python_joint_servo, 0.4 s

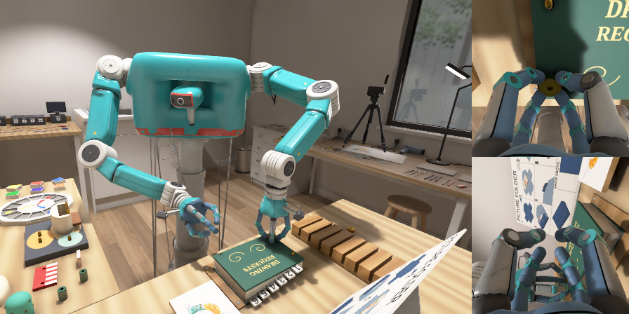R joints 29 12 -68 77 -73 -39 -31, 499 38 109, 88 48 -3, -33 55 -77, 20, tips 0 -17 123, 17 0 123, 0 17 123, -17 0 123. L joints 74 41 -101 82 86 -56 -142, 474 216 54, 0 1 -100, 94 -34 -1, 20, tips 0 18 123, 18 0 123, 0 -16 124, -16 0 123. Torso joints 558. Base. Camera 1086 -28 477, -94 20 -29, 19 98 5
right.servo_j([0.501, 0.215, -1.190, 1.341, -1.268, -0.684, -0.543])
right.gripper.move(0.020)
right.move_thumb(0.000, -0.017, 0.123)
right.move_index(0.017, 0.000, 0.123)
right.move_middle(0.000, 0.017, 0.123)
right.move_ring(-0.017, 0.000, 0.123)
left.servo_j([1.283, 0.712, -1.764, 1.432, 1.498, -0.982, -2.475])
left.gripper.move(0.020)
left.move_thumb(0.000, 0.018, 0.123)
left.move_index(0.018, 0.000, 0.123)
left.move_middle(0.000, -0.016, 0.124)
left.move_ring(-0.016, 0.000, 0.123)
torso.move(0.558)
base.move(0.000, 0.000, 0.000)

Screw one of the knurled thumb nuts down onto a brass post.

right.move_middle(0.000, 0.016, 0.123)
left.servo_j([1.281, 0.711, -1.760, 1.432, 1.490, -0.988, -2.198])
left.gripper.move(0.029)
left.move_thumb(0.000, 0.023, 0.124)
left.move_index(0.023, 0.000, 0.124)
left.move_middle(0.000, -0.020, 0.124)
left.move_ring(-0.021, 0.000, 0.123)
